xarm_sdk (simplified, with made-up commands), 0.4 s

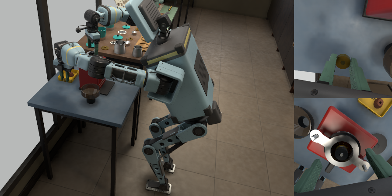R 564 -5 1032, 0 0 -100, 73 -68 0, 86. L 678 166 891, 1 1 -100, -100 9 -1, 26. Base. Camera -56 1448 1837, 13 -79 -59, -97 -23 9
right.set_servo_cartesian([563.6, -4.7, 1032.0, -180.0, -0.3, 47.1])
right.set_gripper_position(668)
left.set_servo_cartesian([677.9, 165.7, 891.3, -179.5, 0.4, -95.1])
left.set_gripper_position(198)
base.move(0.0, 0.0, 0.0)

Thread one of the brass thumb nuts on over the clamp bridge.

right.set_servo_cartesian([550.2, -128.9, 1005.9, -180.2, -0.3, 59.1])
right.set_gripper_position(302)
left.set_servo_cartesian([644.2, 133.6, 995.1, -180.0, 0.7, -101.7])
left.set_gripper_position(0)
base.move(0.1, 0.0, 0.0)
